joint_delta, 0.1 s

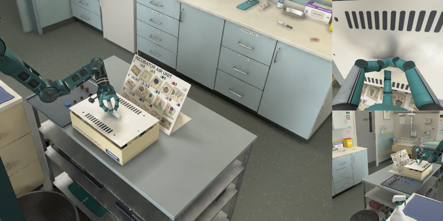R joints 20 25 88 -52 -107 -95, 459 -252 160, 4 -20 -98, 51 85 -15, 5, tips 0 -4 143, 4 3 150, -20 12 152. Torso joints 827. Base. Camera -417 -1290 1308, 60 47 -65, 64 -76 4

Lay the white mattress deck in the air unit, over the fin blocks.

R503495502507508501541t500522482i459477446m549472447 B500500500
